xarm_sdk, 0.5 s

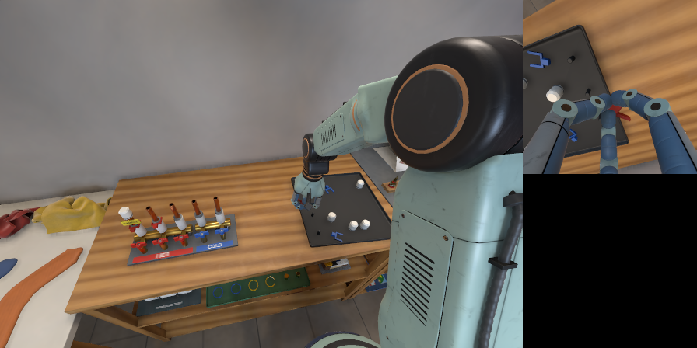R 432 -25 993, 1 1 -100, 80 60 2, 4, tips 0 -5 145, 9 4 146, -13 6 146. Base. Head -11 45. Camera 50 195 1561, 69 -13 -71, -18 -98 0
arm.set_servo_cartesian([431.8, -24.9, 993.1, 179.1, 0.3, 126.8])
arm.set_gripper_position(24)
arm.move_thumb(0.0, -5.1, 144.9)
arm.move_index(9.4, 4.3, 146.1)
arm.move_middle(-13.3, 5.7, 145.9)
base.move(0.0, 0.0, 0.0)
head.move(-10.6, 45.1)

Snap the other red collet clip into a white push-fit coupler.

arm.set_servo_cartesian([419.1, 103.5, 1005.4, 178.6, 0.1, 116.0])
arm.set_gripper_position(0)
arm.move_thumb(0.0, 1.9, 140.9)
arm.move_index(-6.1, -1.3, 137.5)
arm.move_middle(2.2, -0.5, 137.5)
base.move(0.1, 0.1, 0.0)
